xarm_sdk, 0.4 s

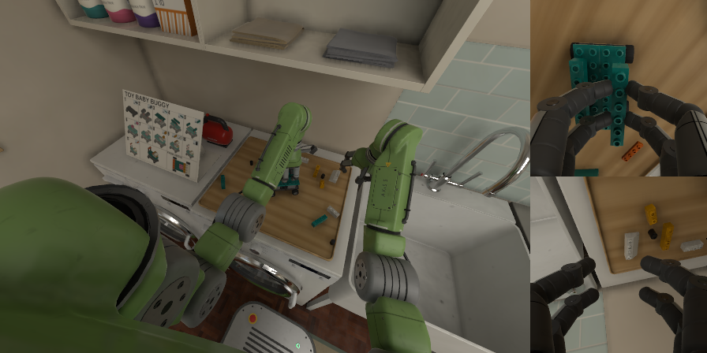R 653 -43 167, 41 11 -91, 7 99 16, 44, tips 18 -30 146, 18 30 146, -18 30 146, -18 -30 146. L 568 176 113, 0 -2 -100, -84 -54 1, 9, tips 18 13 145, 18 -12 146, -18 -13 145, -18 12 146. Base. Camera 103 55 684, 57 26 -77, 43 -90 1
right.set_servo_cartesian([653.3, -43.0, 167.3, 170.3, 23.3, 171.9])
right.set_gripper_position(297)
right.move_thumb(18.4, -30.2, 146.3)
right.move_index(18.4, 29.8, 146.3)
right.move_middle(-18.4, 29.8, 146.3)
right.move_ring(-18.4, -29.8, 146.3)
left.set_servo_cartesian([568.3, 175.7, 112.8, 179.2, -0.8, -57.4])
left.set_gripper_position(59)
left.move_thumb(18.5, 12.9, 145.4)
left.move_index(18.4, -11.9, 145.7)
left.move_middle(-18.4, -12.6, 145.3)
left.move_ring(-18.4, 12.2, 145.5)
base.move(0.0, 0.0, 0.0)

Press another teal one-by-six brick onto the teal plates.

right.set_servo_cartesian([653.5, -42.9, 167.2, 170.3, 23.3, 171.9])
right.set_gripper_position(299)
right.move_thumb(18.4, -30.4, 146.4)
right.move_index(18.4, 30.7, 146.1)
right.move_middle(-18.4, 30.7, 146.1)
right.move_ring(-18.4, -30.7, 146.1)
left.set_servo_cartesian([568.7, 177.0, 90.8, 179.7, -0.4, -57.4])
left.set_gripper_position(0)
left.move_thumb(18.5, -13.1, 130.4)
left.move_index(18.4, 27.0, 119.7)
left.move_middle(-18.4, 25.2, 120.3)
left.move_ring(-18.4, -26.1, 119.6)
